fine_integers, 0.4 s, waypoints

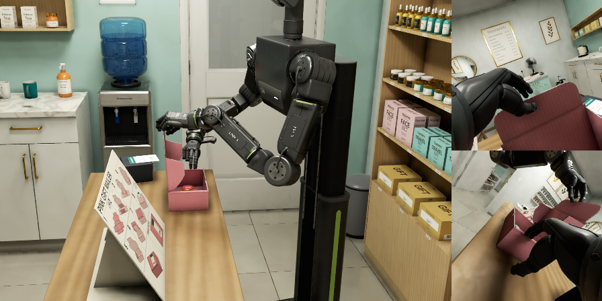R 324 -245 62, 19 45 -87, 33 81 49, 67, tips 12 0 104, 20 79 105, 6 81 105, -8 34 55, -18 33 50. L 463 -112 265, 41 -55 -73, -80 17 -57, 18, tips 12 -23 104, 20 -55 106, 6 -53 106, -8 -33 56, -18 -33 50. Base. Camera 802 1561 768, -30 -90 -32, -95 31 1
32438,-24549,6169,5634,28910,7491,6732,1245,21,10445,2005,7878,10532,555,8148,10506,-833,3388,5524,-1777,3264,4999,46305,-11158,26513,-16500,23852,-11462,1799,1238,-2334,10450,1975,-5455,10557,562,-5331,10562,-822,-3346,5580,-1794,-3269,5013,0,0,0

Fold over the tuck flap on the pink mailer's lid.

32407,-24379,5194,5648,29177,6990,5211,1235,22,10442,1990,7462,10584,558,6646,10708,-839,3388,5529,-1721,3275,4960,46321,-11165,25638,-16432,23888,-11462,336,1245,-3020,10451,1977,-4535,10562,563,-4374,10567,-827,-3345,5585,-1815,-3270,4973,5,-1,-1
